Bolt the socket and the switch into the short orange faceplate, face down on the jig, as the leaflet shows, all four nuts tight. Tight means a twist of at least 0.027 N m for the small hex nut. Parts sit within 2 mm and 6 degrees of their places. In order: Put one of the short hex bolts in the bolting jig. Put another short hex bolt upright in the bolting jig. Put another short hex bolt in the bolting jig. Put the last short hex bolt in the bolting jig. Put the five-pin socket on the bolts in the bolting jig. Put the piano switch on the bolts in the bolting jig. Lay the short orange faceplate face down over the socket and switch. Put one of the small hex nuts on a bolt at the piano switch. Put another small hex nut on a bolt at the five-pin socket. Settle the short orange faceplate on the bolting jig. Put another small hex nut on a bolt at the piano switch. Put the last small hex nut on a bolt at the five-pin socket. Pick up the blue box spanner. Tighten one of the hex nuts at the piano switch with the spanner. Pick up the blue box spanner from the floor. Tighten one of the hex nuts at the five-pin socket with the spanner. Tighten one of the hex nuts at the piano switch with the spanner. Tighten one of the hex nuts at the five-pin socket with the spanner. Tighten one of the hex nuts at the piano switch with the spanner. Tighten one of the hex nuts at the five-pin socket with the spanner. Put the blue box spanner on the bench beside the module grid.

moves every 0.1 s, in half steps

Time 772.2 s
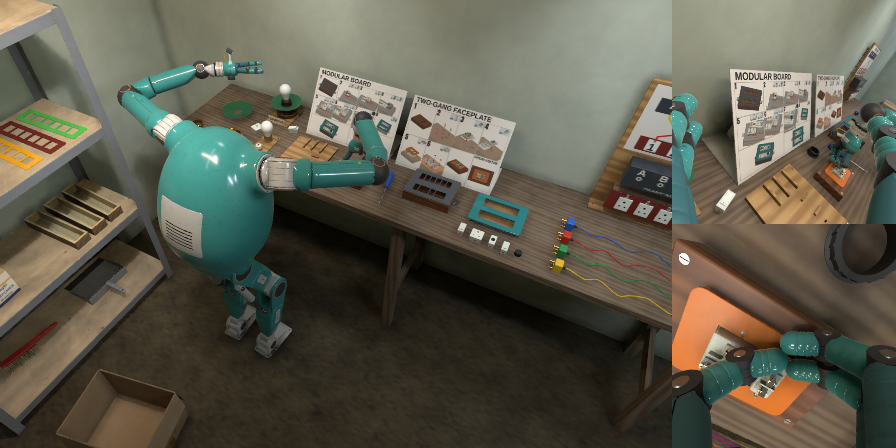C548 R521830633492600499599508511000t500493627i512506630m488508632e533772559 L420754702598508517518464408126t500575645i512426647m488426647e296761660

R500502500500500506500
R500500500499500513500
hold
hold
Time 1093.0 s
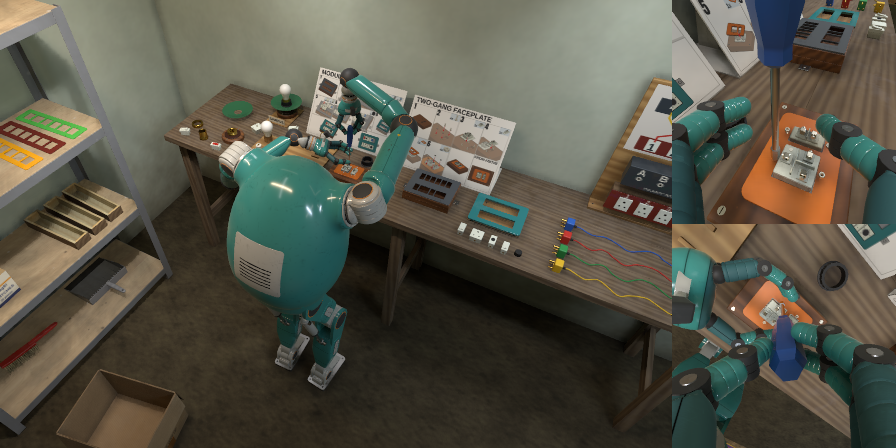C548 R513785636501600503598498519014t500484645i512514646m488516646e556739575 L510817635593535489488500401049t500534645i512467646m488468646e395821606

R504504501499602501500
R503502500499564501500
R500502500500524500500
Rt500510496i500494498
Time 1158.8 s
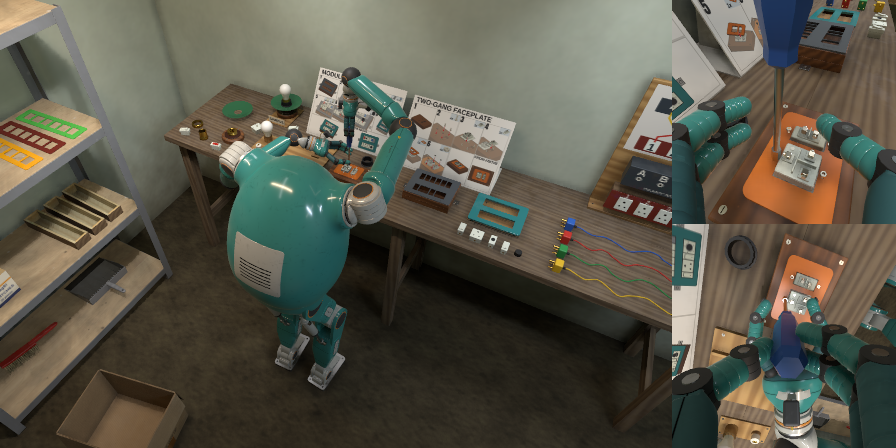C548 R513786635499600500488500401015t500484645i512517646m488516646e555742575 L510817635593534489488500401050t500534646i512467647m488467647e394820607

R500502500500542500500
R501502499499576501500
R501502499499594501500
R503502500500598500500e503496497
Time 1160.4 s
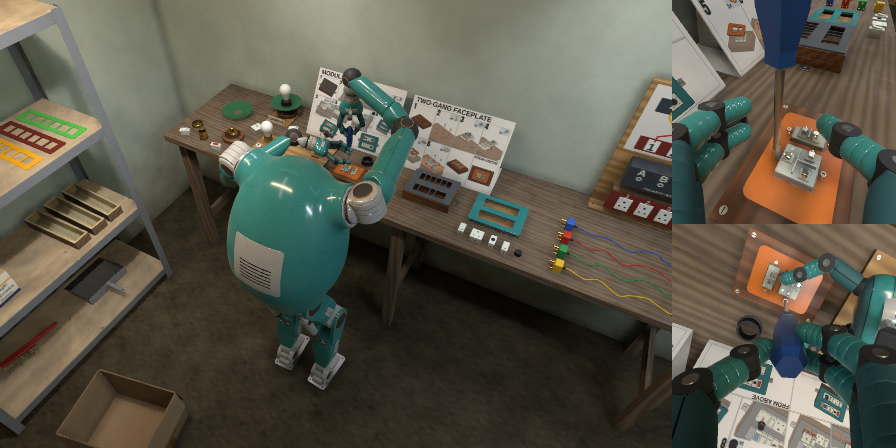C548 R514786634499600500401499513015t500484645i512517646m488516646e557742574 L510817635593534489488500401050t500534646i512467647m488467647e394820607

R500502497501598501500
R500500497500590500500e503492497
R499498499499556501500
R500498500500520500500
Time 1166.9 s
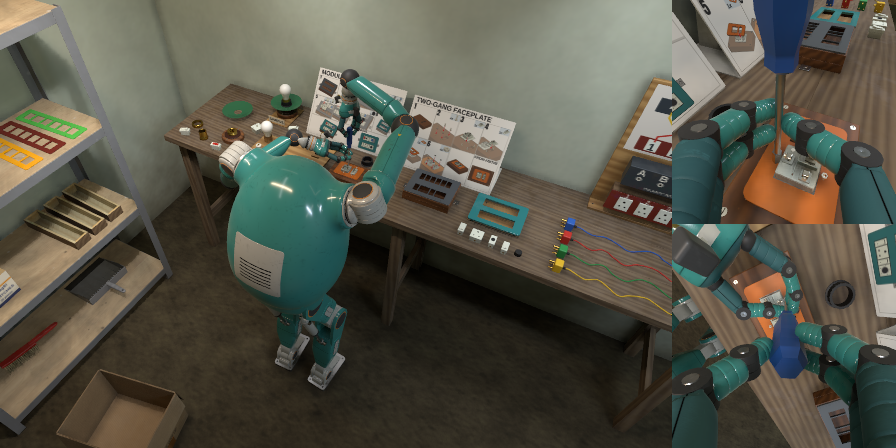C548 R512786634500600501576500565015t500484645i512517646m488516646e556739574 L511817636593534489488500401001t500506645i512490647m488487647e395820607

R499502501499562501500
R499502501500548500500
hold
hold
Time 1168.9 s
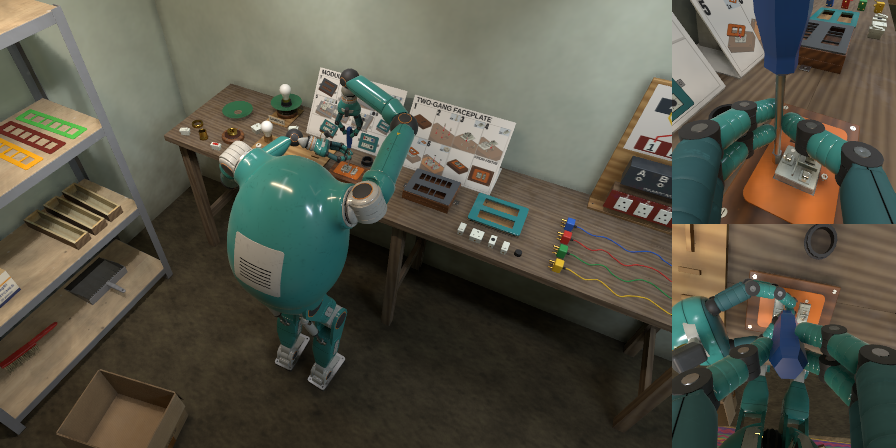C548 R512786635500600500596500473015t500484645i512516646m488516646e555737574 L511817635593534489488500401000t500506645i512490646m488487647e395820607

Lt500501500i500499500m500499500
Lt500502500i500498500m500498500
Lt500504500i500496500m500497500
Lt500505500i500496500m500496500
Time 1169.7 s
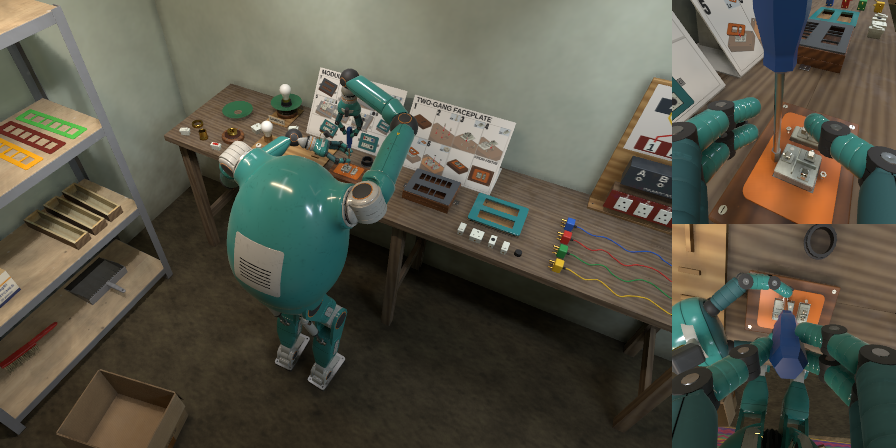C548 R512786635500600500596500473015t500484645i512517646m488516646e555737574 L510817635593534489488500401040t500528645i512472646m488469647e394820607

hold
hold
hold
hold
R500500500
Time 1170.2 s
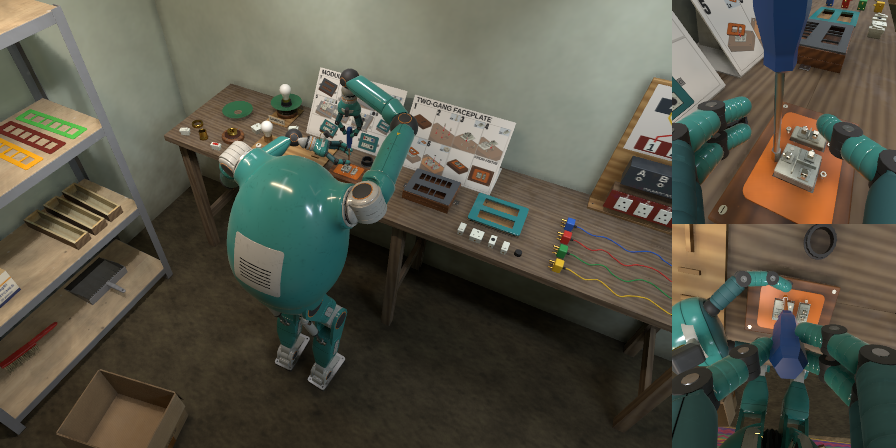C548 R512786635500600500596500473015t500484645i512517646m488516646e556737574 L510817635593534489488500401050t500534645i512467647m488466647e394820607

R500498500499496501500
R499494501500494500500
R497492500500488500500
R499492499500452500500
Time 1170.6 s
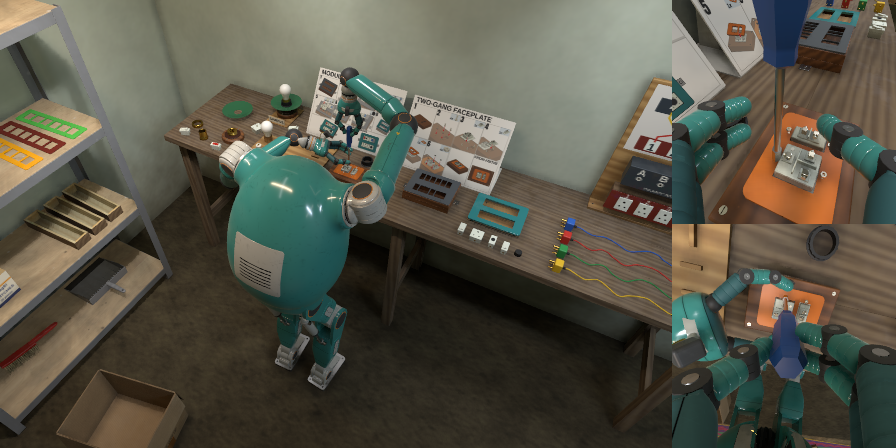C548 R512785635500600500598500482015t500484645i512517646m488516646e555737574 L510817635593534489488500401050t500534645i512467647m488466647e394820607

R500498497500414500500
R501500496501396499500e506504500
R501500496501392499500
R503500497500392497500
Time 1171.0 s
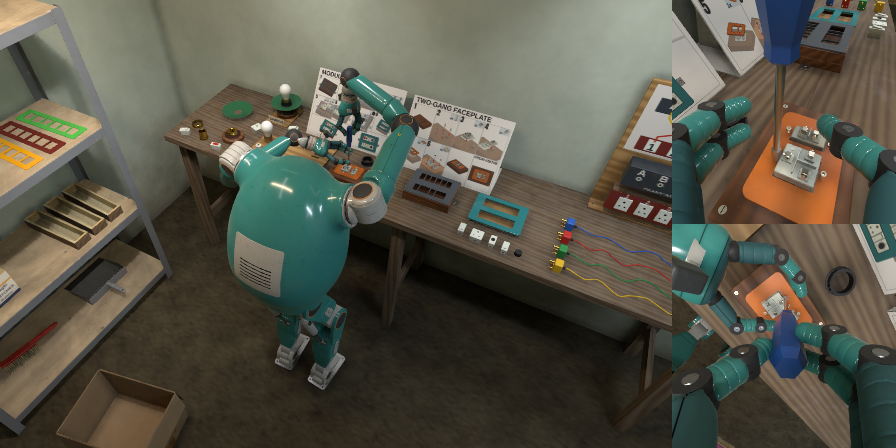C548 R512785634500600501583500556015t500484645i512517646m488516646e556738574 L510817635593534489488500401050t500534645i512467647m488466647e394821607

R503500497500392497500e501502499
R503500497500390500500
R504500498500392500500
R504502498499392499500
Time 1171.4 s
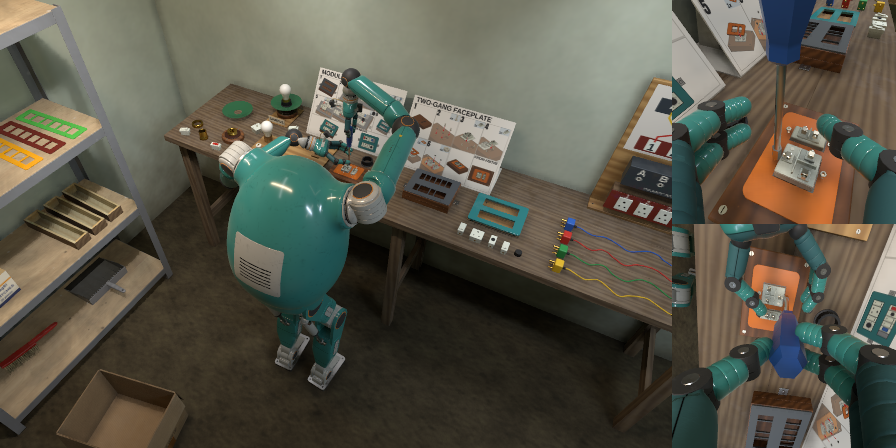C548 R513785633499600501516500599015t500484645i512517646m488516646e557740574 L510817635593534489488500401050t500534645i512467647m488466647e394820606

R503500500500392497500e501500501
R503500503501392499500
R503498503500392500500
R503496503500390500500
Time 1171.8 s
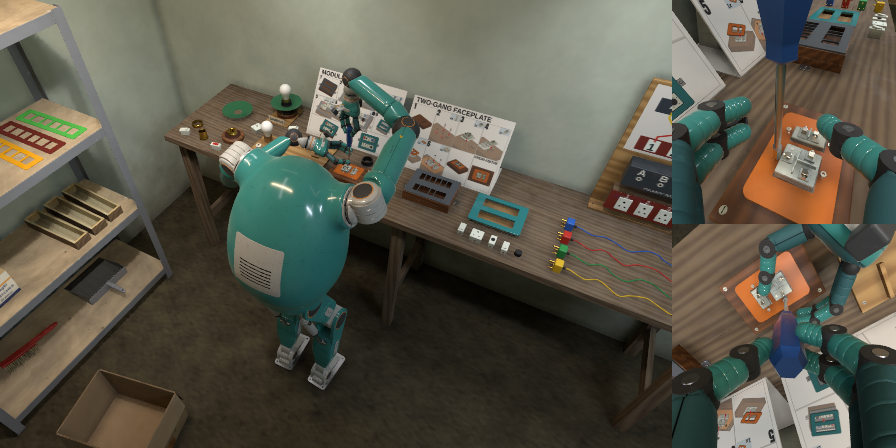C548 R513785634499600501447499585015t500484645i512517646m488516646e557741574 L510817635593534489488500401050t500534645i512467647m488466647e394821607

R501500501501390499500e499502501
R501502501500392497500
R502500504500392497500
R502502504500390500500
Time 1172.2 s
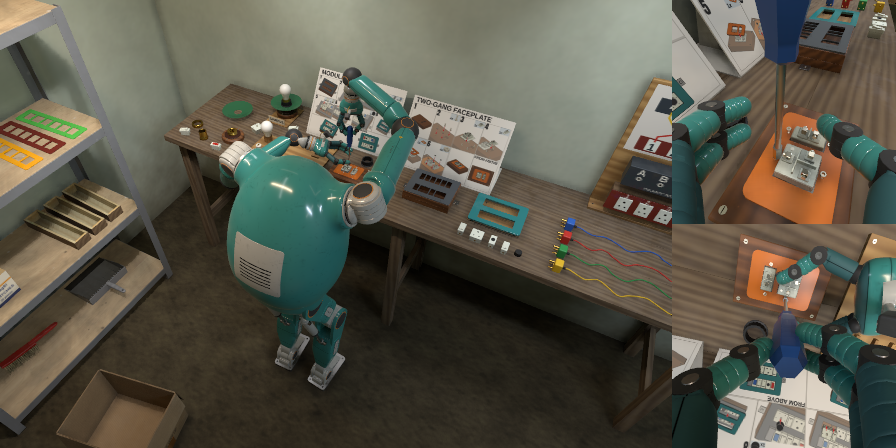C548 R514785634499600500402499520015t500484645i512517646m488516646e557742575 L510817635593534489488500401050t500534645i512467647m488466647e394820607

R500500503500390500500e496500502
R499498504501392499500
R497498503501392499500t500511496i500488495
R497502503500392497500
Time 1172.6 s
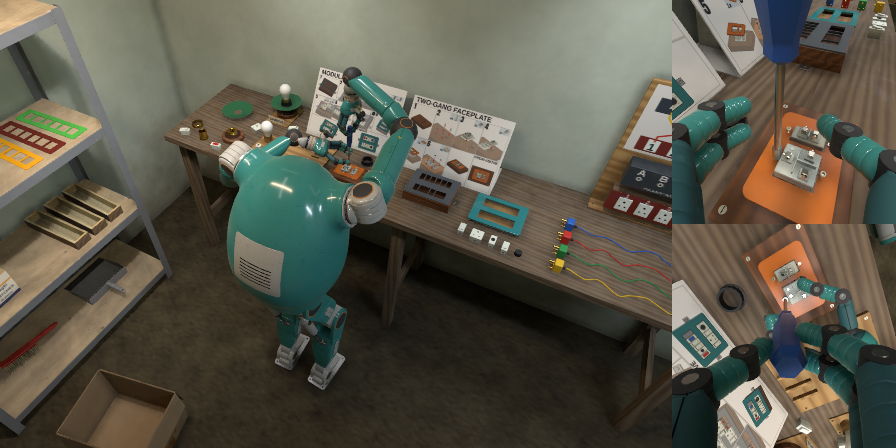C548 R514785635499600500419499442015t500484645i512517646m488516646e556742575 L510817635593534489488500401050t500534645i512467647m488466647e394820606

R497500503500390497500
R496500502500390500500e496496502
R497500500500392500500
R497498500501392499500
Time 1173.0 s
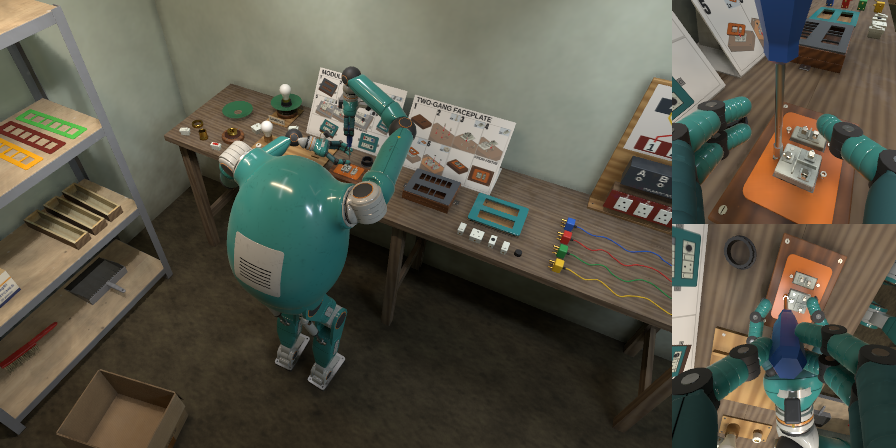C548 R513785635499600499487499401015t500484645i512516646m488515646e555742575 L510817635593534489488500401050t500534645i512467647m488466647e394820607

R496500499501398499500
R497500500500436500500
R500500500500478500500
hold
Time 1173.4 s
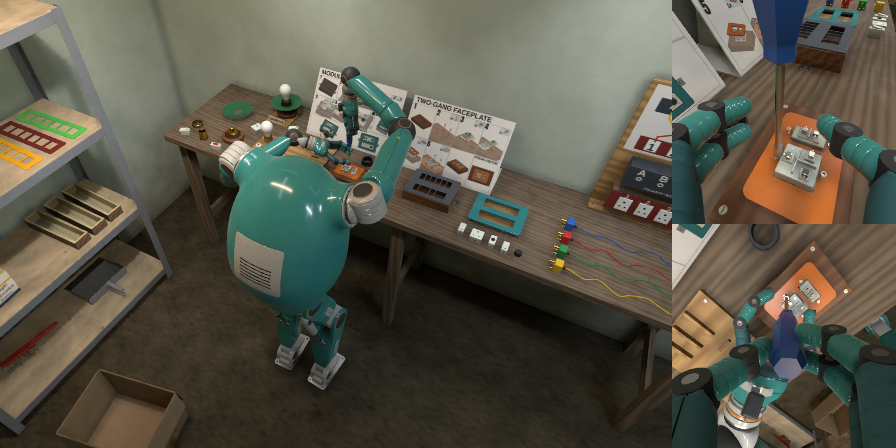C548 R512785635499600500535500406015t500484645i512516646m488515646e554743576 L510817635593534489488500401050t500534645i512467647m488466647e394820607

hold
hold
R500502503500500503500
hold
hold
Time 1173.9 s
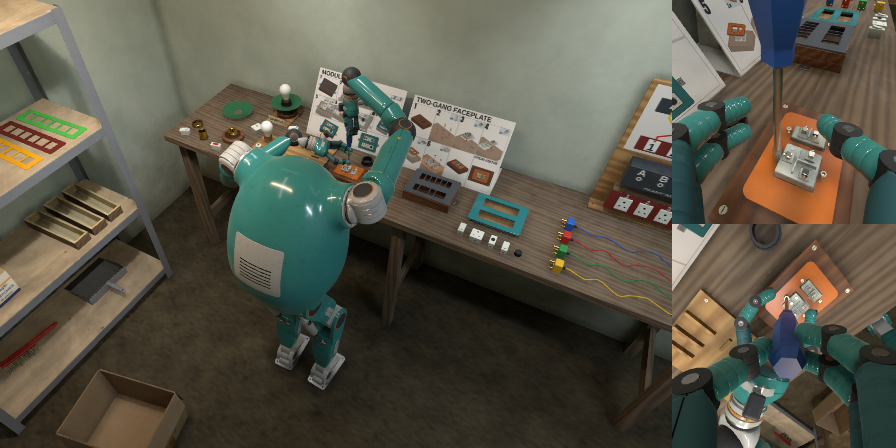C548 R512785636498600500535500406015t500484645i512516646m488515646e555743576 L510817635593534489488500401050t500534645i512467647m488466647e394820607

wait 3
R500502500
R500504500500506500500
R501504499500540500500
R503502500500578500500e504494498
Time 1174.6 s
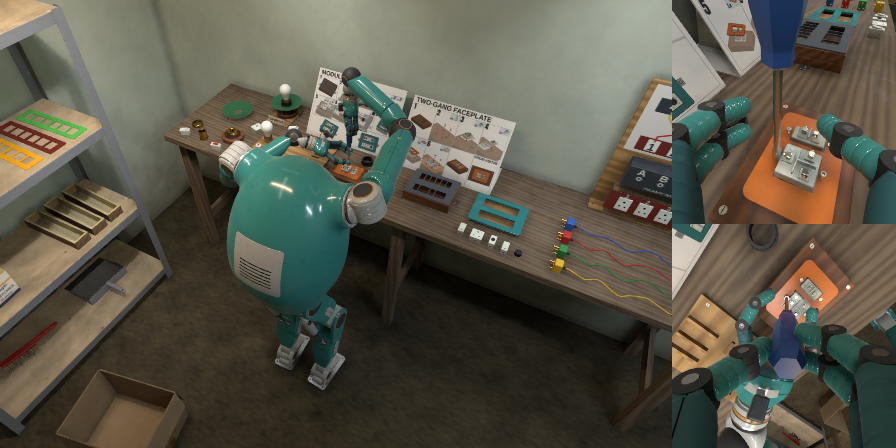C548 R512786636498600500523501403015t500484645i512516646m488515646e555744576 L510817635593534489488500401050t500534645i512467647m488466647e394820607

R504502501500594500500
R504502501499598501500
R503502500499598501500
R504502498500590500500
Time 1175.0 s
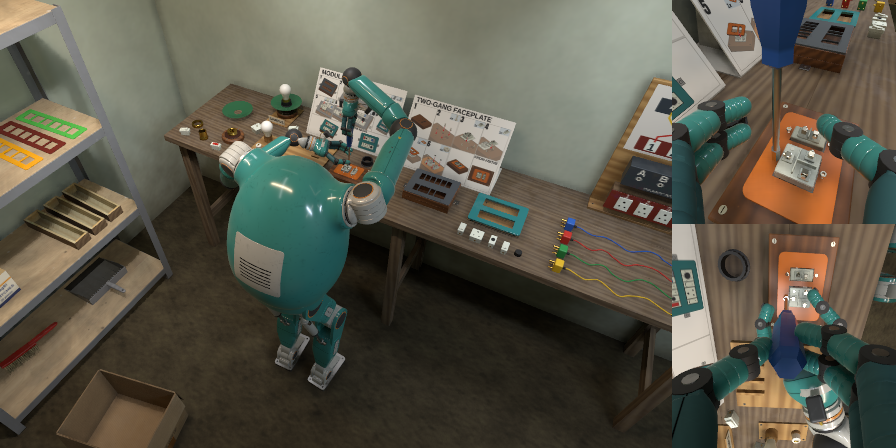C548 R513786636498600500461500408015t500484645i512516646m488515646e556743575 L510817635593534489488500401050t500534645i512467647m488466647e394820607

R503502500500556500500
hold
R500502500500504500500
Re501494499
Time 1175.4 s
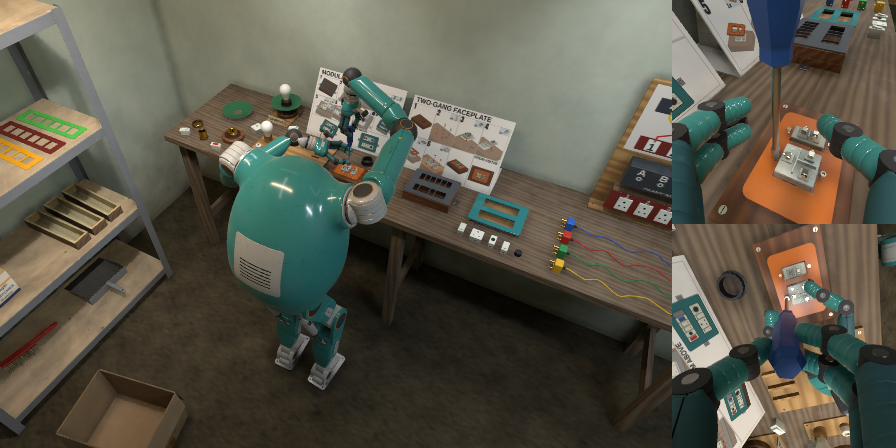C548 R514786636499600501432500427015t500484645i512516646m488515646e556743575 L510817635593534489488500401050t500534645i512467647m488466647e394820607

hold
Rt500512495i500489496m500493498
R500502500500506500500
R501502499499540501500
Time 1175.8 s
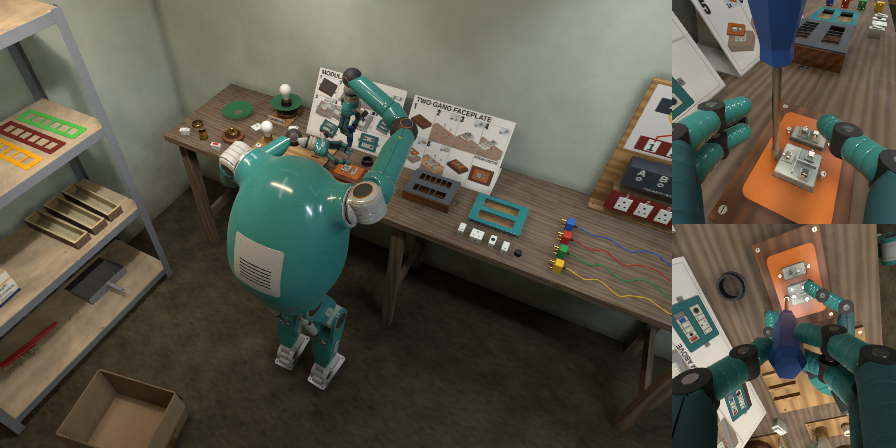C548 R514786635499600501431500428015t500484645i512516646m488515646e556742575 L510817635593534489488500401050t500534645i512467647m488466647e394820607

R501502499499576501500
R503502497500594500500
R503500497501598501500e506494497
R503498497501598501500
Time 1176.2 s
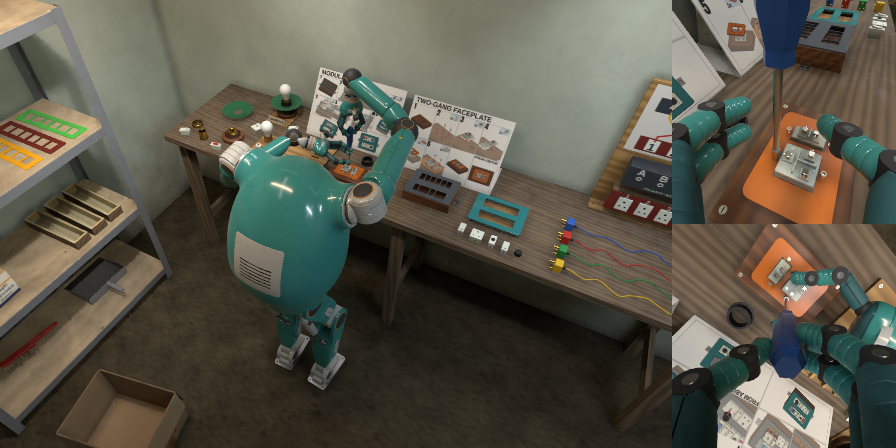C548 R514786635499600501401500484015t500484645i512516646m488515646e557742575 L510817635593534489488500401050t500534645i512467647m488466647e394820607

R500498497499592501500
R500500497499558501500
hold
R500500500t500510497i500491497m500495498
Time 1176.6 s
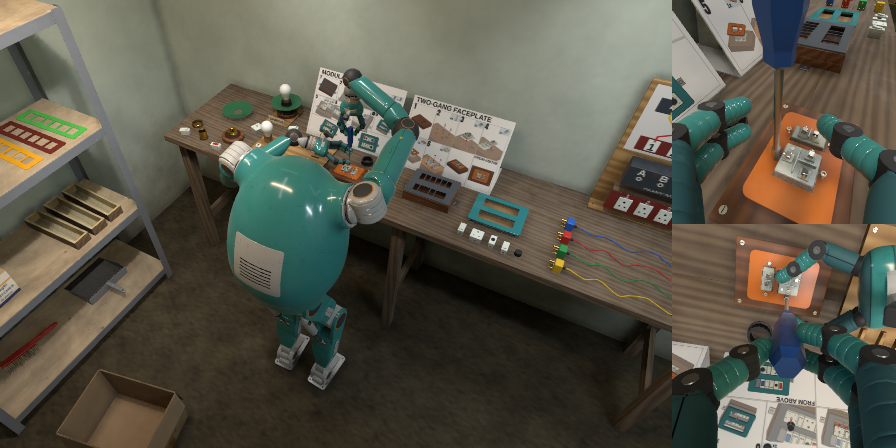C548 R514786634500600501404499528015t500484645i512516646m488515646e557742574 L510817635593534489488500401050t500534645i512467647m488466647e394820607

Rt500508497i500492497m500496498
Lt500496500i500504500m500504500
Rm500496499 Lt500495500i500505500m500505500
Li500505500m500505500
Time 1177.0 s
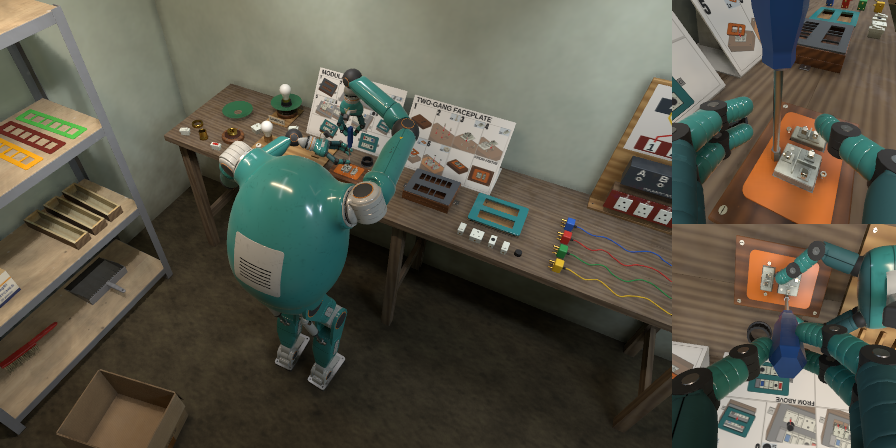C548 R514786634500600501404499527016t500484646i512517646m488516646e557742574 L510817635593534489488500401045t500532645i512470647m488469647e394820607

Lt500495500i500505500m500505500
Lt500495500i500505500m500505500
Lt500495500i500505500m500505500
Lt500495500i500505500m500505500
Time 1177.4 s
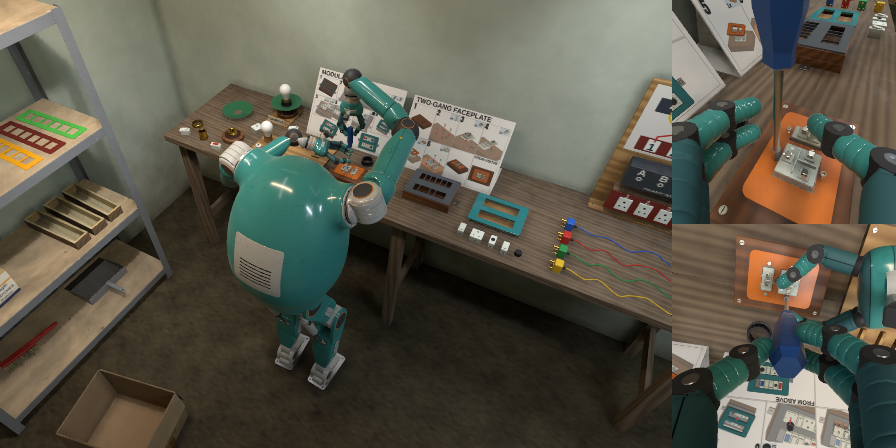C548 R514786634500600501404499527016t500484646i512517646m488516646e557742574 L510817635593534489488500401034t500526645i512475647m488475647e394820607

Lt500495500i500505500m500505500
Lt500495500i500505500m500505500
Lt500495500i500505500m500505500
Lt500495500i500505500m500505500
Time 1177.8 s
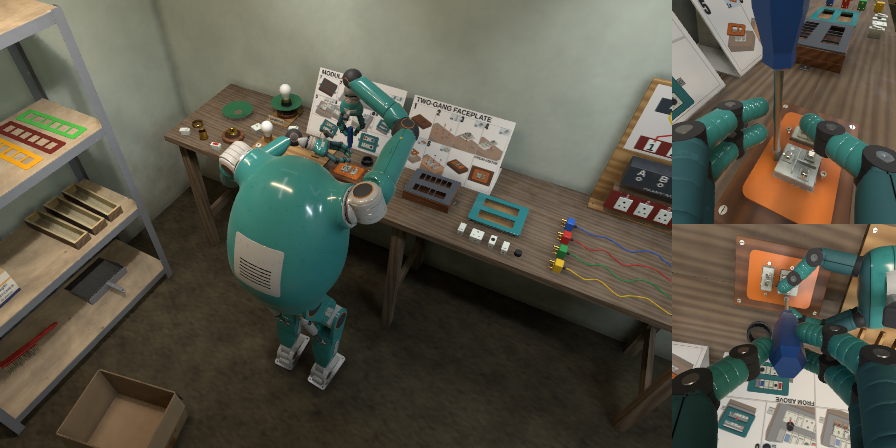C548 R514786634500600501404499527016t500484646i512517646m488516646e557742574 L510817635593534489488500401022t500520645i512481647m488480647e394820607

Lt500495500i500505500m500505500
Lt500495500i500505500m500505500
Lt500495500i500506500m500505500
Lt500495500i500506500m500505500
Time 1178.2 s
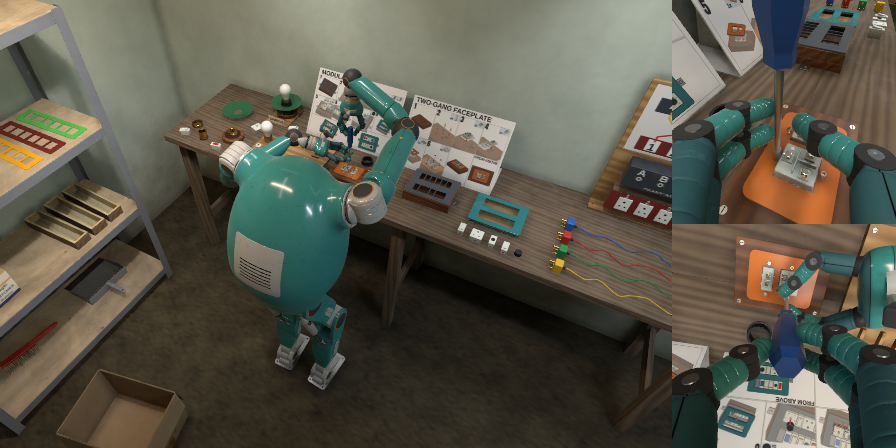C548 R514786634500600501404499527016t500484646i512517646m488516646e557742574 L510817636593534489488500401011t500514645i512486647m488485647e394820607

Lt500495500i500501500m500502500
Lt500495500i500500499m500500499
Lt500495500
Lt500495500
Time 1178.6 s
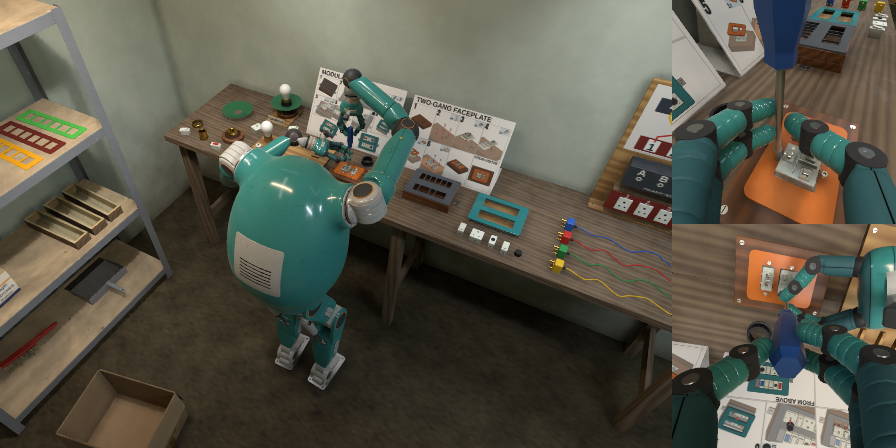C548 R514786634500600501404499527016t500484646i512517646m488516646e557742574 L510817636593534489488500401005t500508645i512486647m488486647e394820607

Lt500499499i500505499m500504499
Lt500497498i500507498m500507499
hold
Lt500496498i500506498
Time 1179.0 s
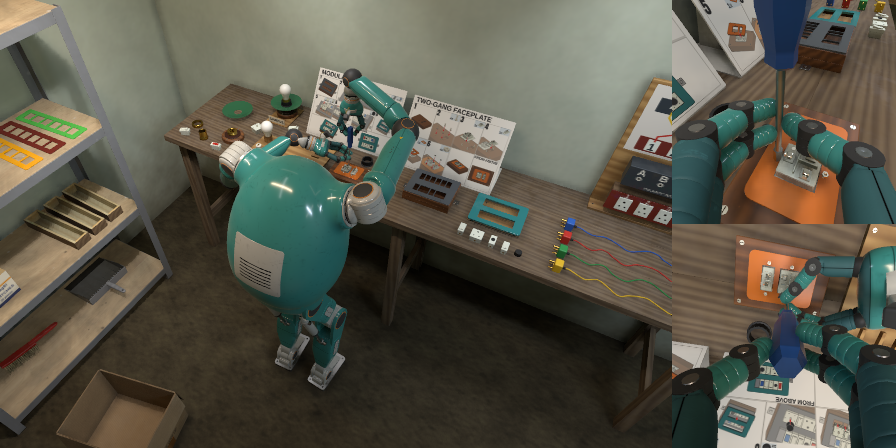C548 R514786635500600501404499527016t500484645i512517646m488516646e557742574 L510817636593534489488500401001t500507645i512488647m488488647e394820607

hold
Lm500505498
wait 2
R500502497500540500500
R500504497500572500500e501494499
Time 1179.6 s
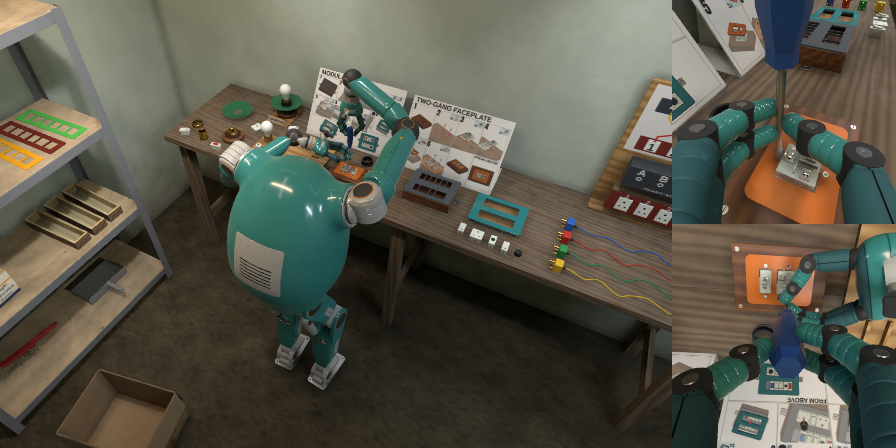C548 R514786634500600501411499546015t500484645i512517646m488516646e557742574 L510817636593534489488500401001t500506645i512488647m488488647e394820607

R500502497500554500500
R500502500t500510496m500494498
R500502500t500511496i500490497m500493498
Rt500512495m500492497
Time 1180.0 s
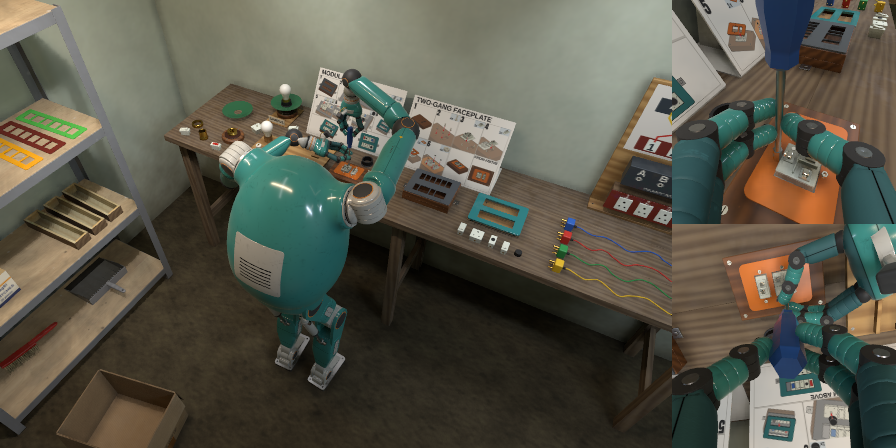C548 R514786634500600501419500559015t500484645i512517646m488515646e557741574 L510817636593534489488500401001t500506644i512488647m488487647e394820607

R500502500500506500500
R499502499500540500500i500489496
R499502499499568501500
R499502499499550501500
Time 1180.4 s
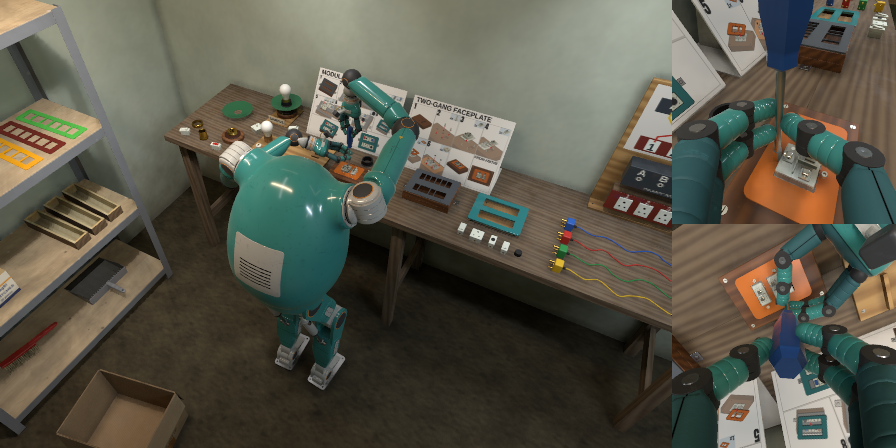C548 R514786634500600500442500581015t500484645i512517646m488515646e557742574 L510817636593534489488500401001t500506644i512488647m488487647e394820607

R500502500500518500500 Lt500498499i500506498m500507497
hold
R501502499
hold
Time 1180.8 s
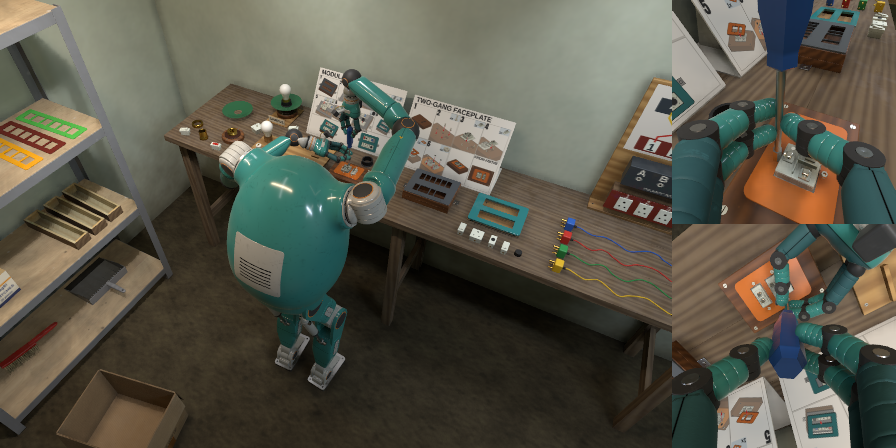C548 R514786634500600500444500583015t500484645i512517646m488515646e557742574 L510817636593534489488500401001t500506644i512488647m488487647e394820607

R500502500500506500500
R499502499500540500500
R497502497500568500500
R499502499500550500500e500496500
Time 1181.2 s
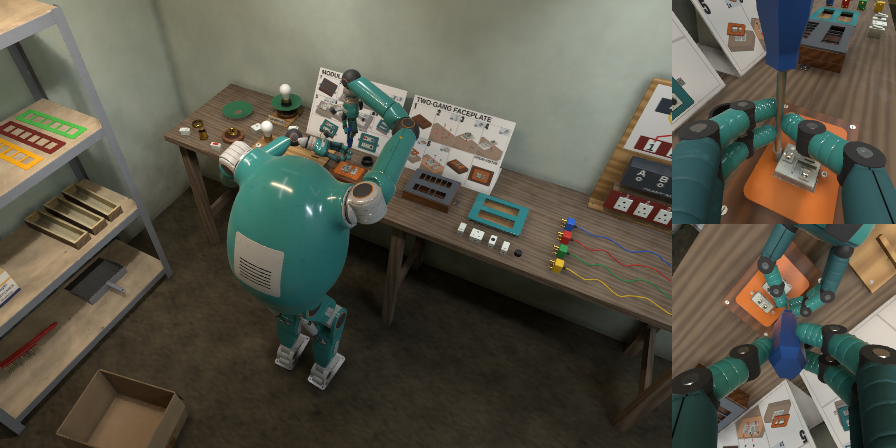C548 R513786633500600500473500596015t500484645i512517646m488515646e557742574 L510817635593534489488500401001t500506644i512489647m488487647e394820607

R500502500500518500500
hold
hold
R500502500499540501500
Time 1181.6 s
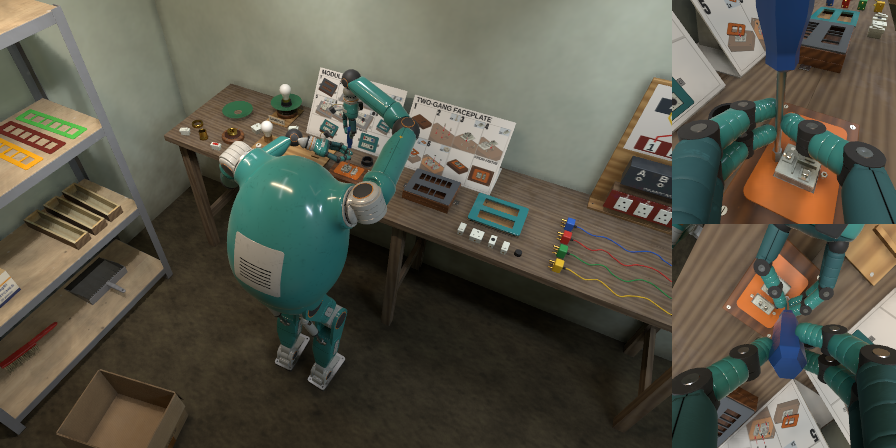C548 R513786633500600500480500598015t500484645i512517646m488515646e557741574 L510817635593534489488500401001t500506644i512489647m488487647e395820607

R497502500499572501500
R497502500500552500500
R499502499500520500500
hold
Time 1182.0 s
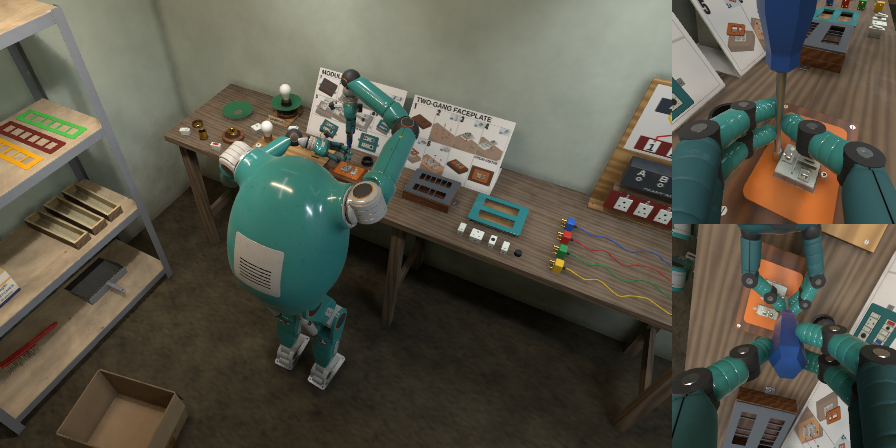C548 R513786633500600500512500599015t500484645i512516646m488515646e557741574 L510817635593534489488500401001t500506644i512489647m488487647e395820607

hold
R499502501500538500500e497492500
R497502500500570500500 Lt500499500m500508497
R497502500500552500500
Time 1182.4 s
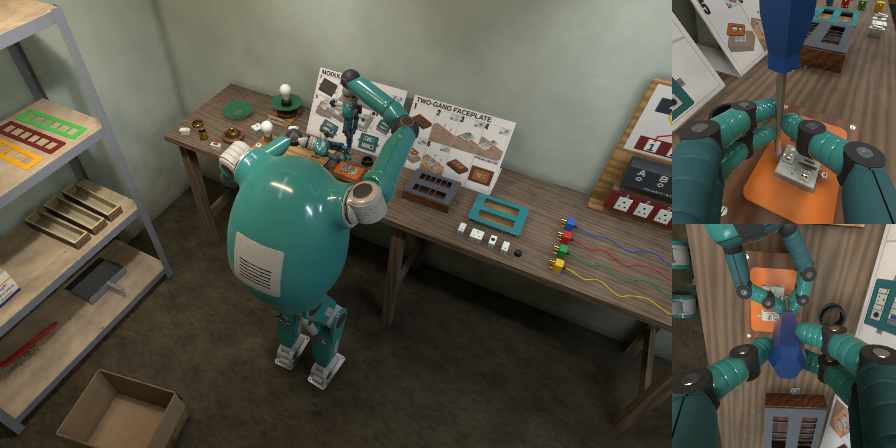C548 R513786633500600500542500591015t500484645i512516646m488515646e557740574 L510817635593534489488500401001t500506644i512490647m488487647e395820607

R500502500499520501500t500508497i500493498m500496499
Rt500510497i500492498m500495499
Rt500511496i500491497m500494498 Lt500498499
Rt500513495i500490497m500493498
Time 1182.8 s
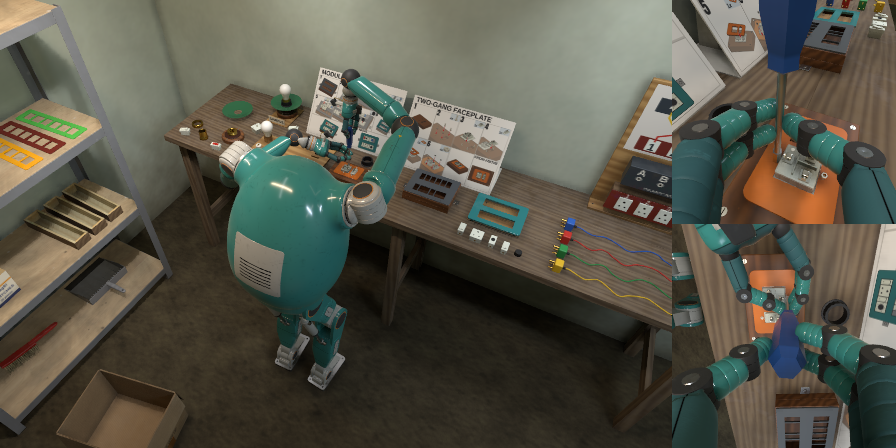C548 R513786633499600499546501589015t500484645i512517646m488515646e557740574 L510817636593534489488500401001t500507644i512490647m488487647e395820607

hold
R500502500500514500500
R499502501500550500500
R499502501500564500500
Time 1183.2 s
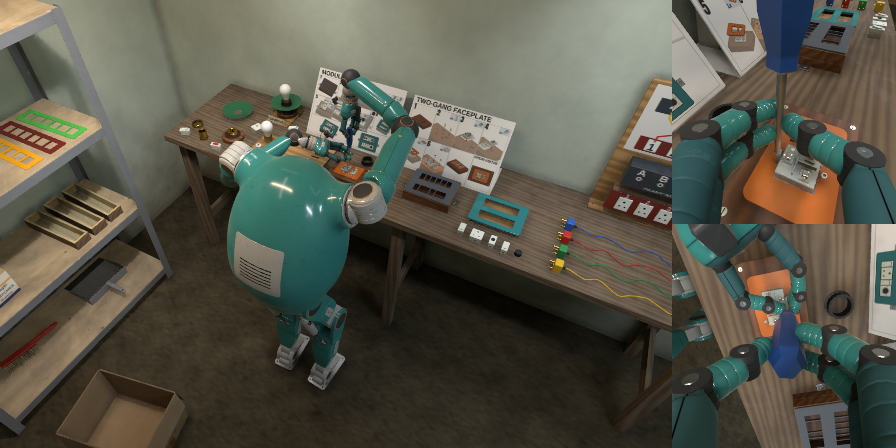C548 R512786633499600499565501576015t500484645i512516646m488515646e557740574 L511817635593534489488500401001t500507644i512490647m488487647e395820607

R499502501500540500500
Lm500509497
hold
hold
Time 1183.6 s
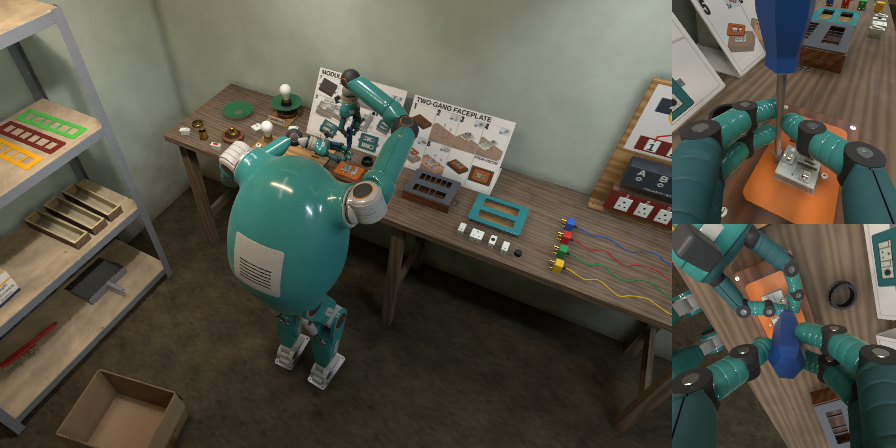C548 R512786634499600500573501568015t500484645i512516646m488515646e556740574 L511817636593534489488500401001t500506644i512490647m488487647e395820607

R500502500499506499500
R499502501500540500500
R497502503500568500500e499492499
R500502503500550500500
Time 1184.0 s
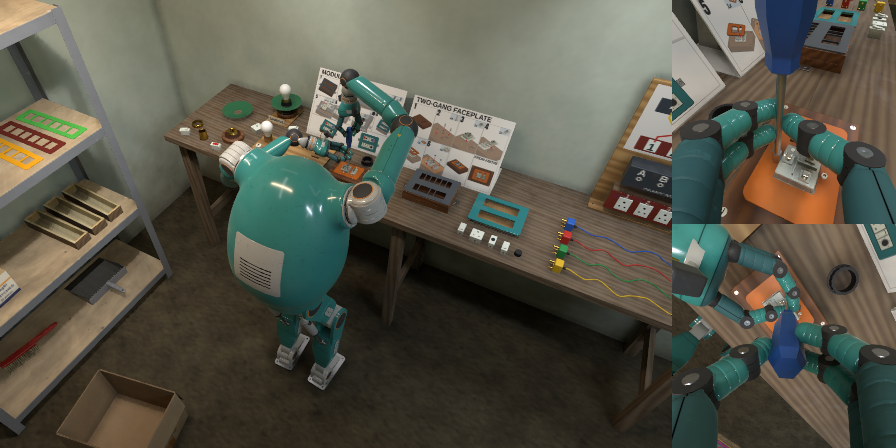C548 R512786634500600499591501542015t500484645i512516646m488515646e556739575 L511817636593534489488500401001t500506644i512491647m488487647e395820607

R501502501500520500500 Lm500509496
hold
hold
R500502500499538501500
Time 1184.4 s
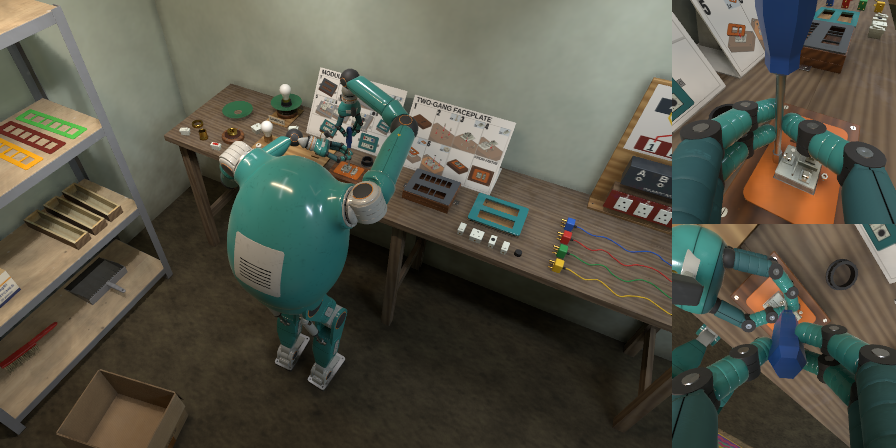C548 R512786634499600499594501535015t500484645i512516646m488515646e556739575 L511817636593534489488500401000t500506644i512491647m488487647e395820607

R499502501499570501500
R500502503500552500500
R501502501500520500500
hold
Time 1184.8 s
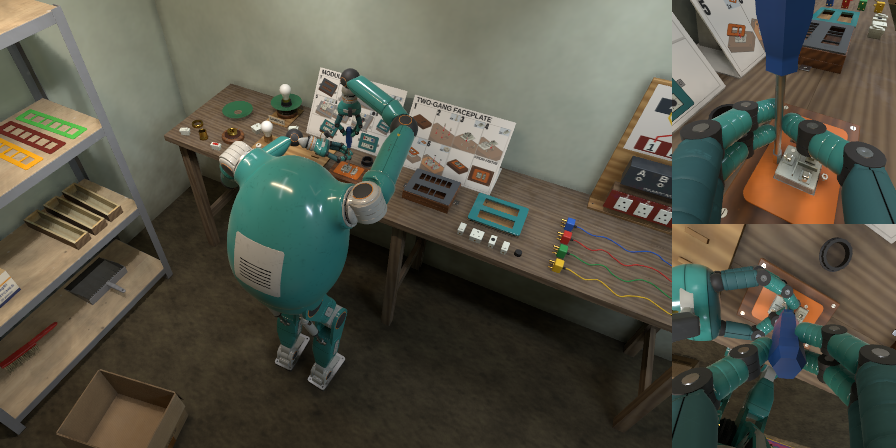C548 R512786634499600499600501505015t500484645i512516646m488515646e556739575 L511817636593534489488500401000t500506644i512491646m488487647e395820607

hold
R500502503500540500500
R500502503500572500500
R500502503500552500500e499492499
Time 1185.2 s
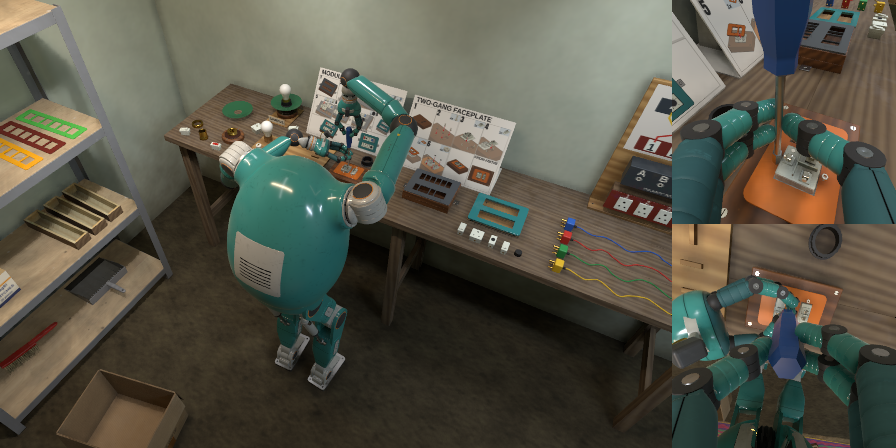C548 R512786635499600500596501474015t500484645i512516646m488515646e555739575 L511817636593534489488500401000t500506644i512491646m488487647e395820607

R501502501500520500500
hold
hold
Li500502499m500507498
Lt500499500i500501500m500502499
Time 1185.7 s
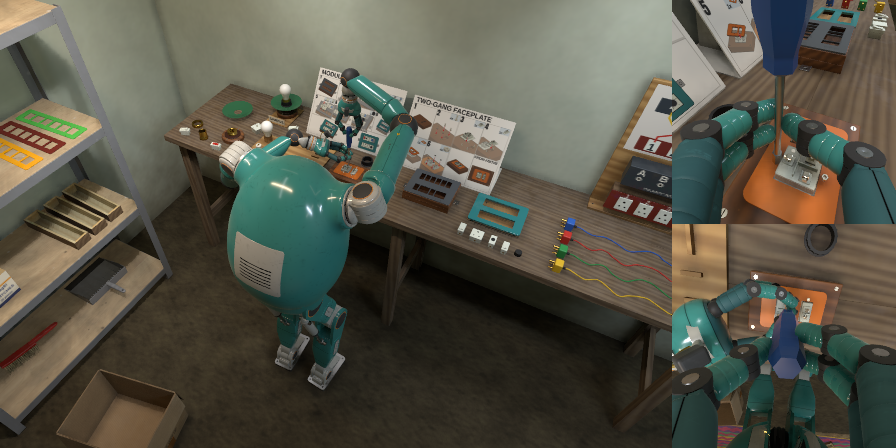C548 R512786635498600500595501470015t500484645i512516646m488515646e555738574 L511817636593534489488500401000t500506644i512491646m488487647e395820607

Lt500501500i500499500m500499500
Lt500503500i500498500m500498500
Lt500504500i500497499m500497499
Lt500505500i500496499m500497499
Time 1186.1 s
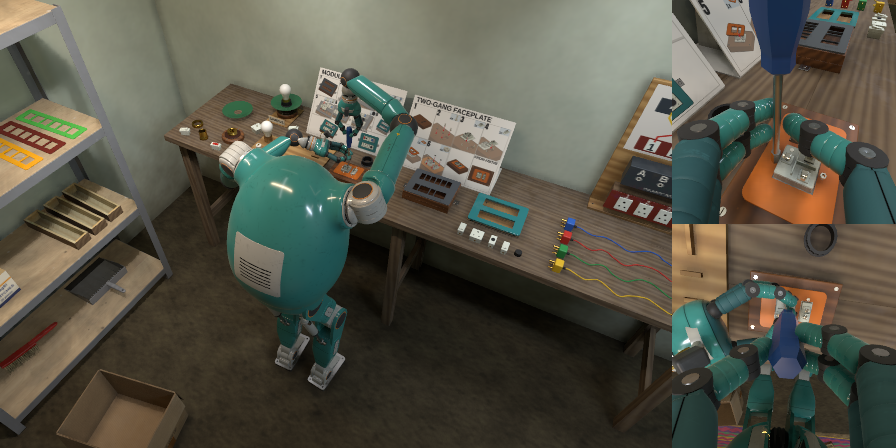C548 R512786635499600500595501469015t500484645i512517646m488515646e555738574 L510817635593534489488500401005t500509644i512488647m488484647e395820607

Lt500514501i500488499m500489499
Lt500522501i500478499m500482500
Lt500521501m500485500
Li500488500m500492500
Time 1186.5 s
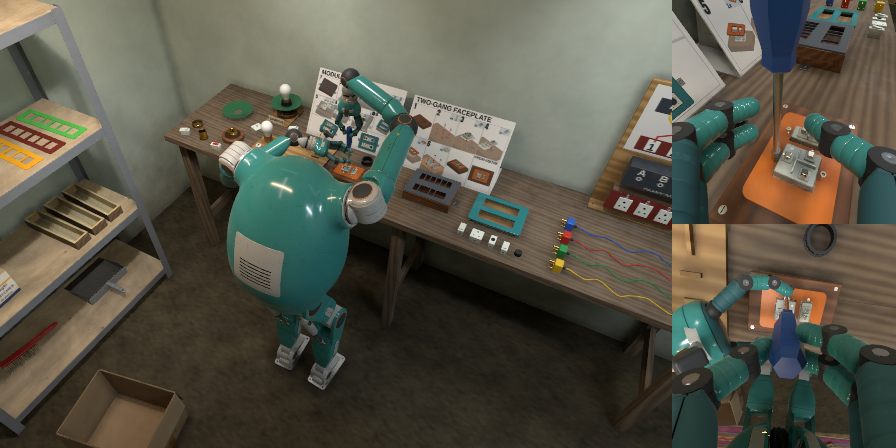C548 R512786635499600500595501469015t500484645i512517646m488515646e555738574 L510817635593534489488500401041t500528645i512470646m488469647e394820607

Li500496501
Li500500501
hold
hold
R499502499500494500500
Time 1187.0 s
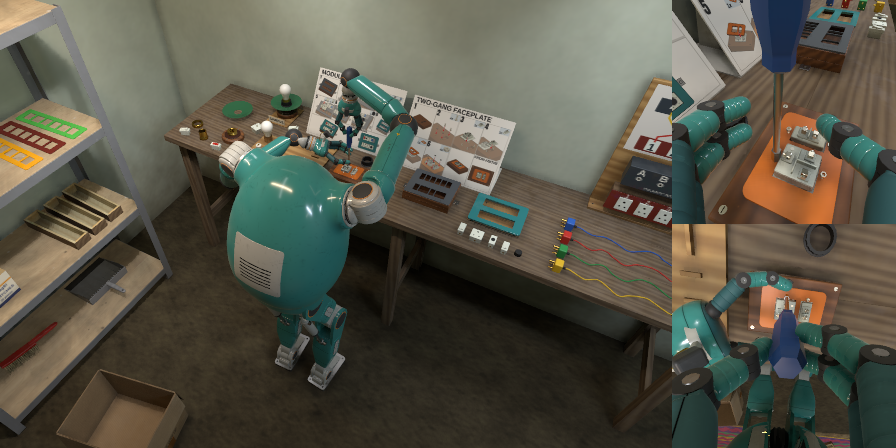C548 R512786635499600500595501470015t500484645i512517646m488515646e555738574 L510817635593534489488500401050t500534645i512467647m488467647e394820607

R499502499500490500500
R500502500500492500500
R500502500
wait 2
R500500500
R500498500
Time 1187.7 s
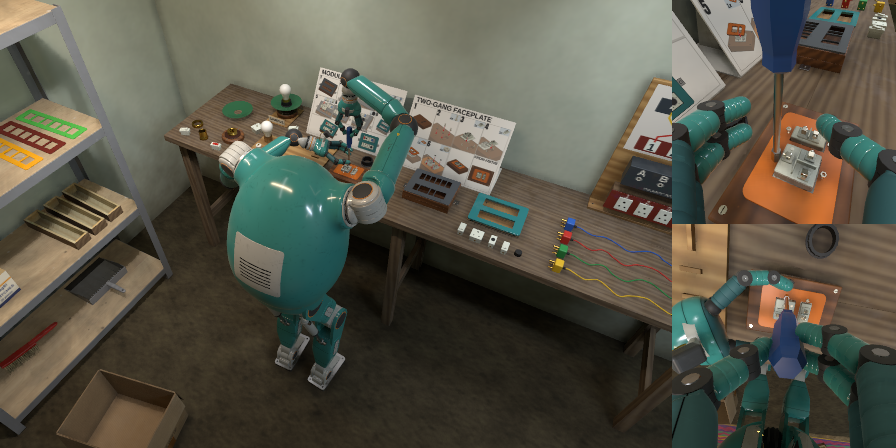C548 R512786635499600500596501474015t500484645i512517646m488515646e556738574 L510817635593534489488500401050t500534645i512467647m488467647e394820607

hold
Rt500509497i500493498m500496499
hold
hold
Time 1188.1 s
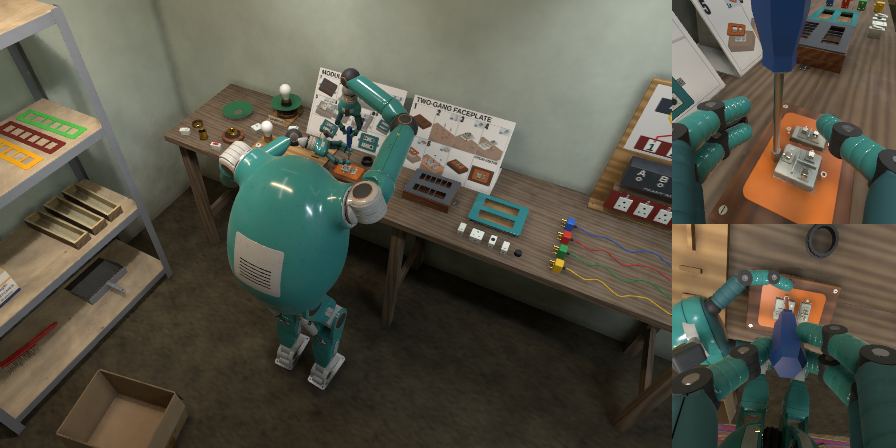C548 R512786635499600500597501474015t500484646i512517646m488515646e555738574 L510817635593534489488500401050t500534645i512467647m488467647e394820607

R499498501500516500500m500496498
R499498501499530501500
R500500500499522501500
hold
